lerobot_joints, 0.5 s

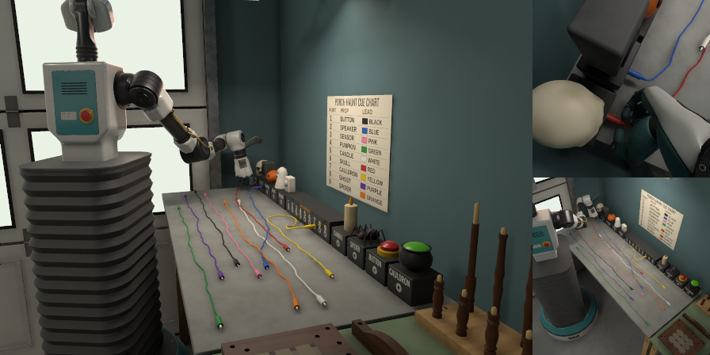R joints 42 17 56 1 -92 157, 578 -447 31, 61 -4 -79, -77 -30 -57, 10, tips 17 29 106, 18 64 108, 7 43 72, -10 41 62, -22 40 56. Torso joints 327. Base. Camera -1294 -699 419, 98 9 -19, 9 -100 -2
{"j1.pos": 42.1, "j2.pos": 16.7, "j3.pos": 55.6, "j4.pos": 1.2, "j5.pos": -92.4, "j6.pos": 157.2, "grip.pos": 11, "thumb_x.pos": 17.4, "thumb_y.pos": 28.6, "thumb_z.pos": 106.3, "index_x.pos": 17.5, "index_y.pos": 64.4, "index_z.pos": 107.7, "middle_x.pos": 6.7, "middle_y.pos": 43.1, "middle_z.pos": 72.1, "ring_x.pos": -9.8, "ring_y.pos": 41.0, "ring_z.pos": 62.0, "little_x.pos": -22.0, "little_y.pos": 39.9, "little_z.pos": 55.8, "t1.pos": 327.0, "forward.pos": 0.0, "left.pos": 0.0, "turn_left.pos": 0.0}

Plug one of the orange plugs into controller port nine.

{"j1.pos": 36.6, "j2.pos": 13.5, "j3.pos": 69.4, "j4.pos": -0.5, "j5.pos": -100.9, "j6.pos": 160.0, "grip.pos": 10, "thumb_x.pos": 17.5, "thumb_y.pos": 29.8, "thumb_z.pos": 106.2, "index_x.pos": 17.4, "index_y.pos": 64.9, "index_z.pos": 107.4, "middle_x.pos": 6.7, "middle_y.pos": 44.0, "middle_z.pos": 74.2, "ring_x.pos": -9.7, "ring_y.pos": 40.9, "ring_z.pos": 65.3, "little_x.pos": -21.6, "little_y.pos": 39.7, "little_z.pos": 58.5, "t1.pos": 327.0, "forward.pos": 0.0, "left.pos": -0.1, "turn_left.pos": 0.0}
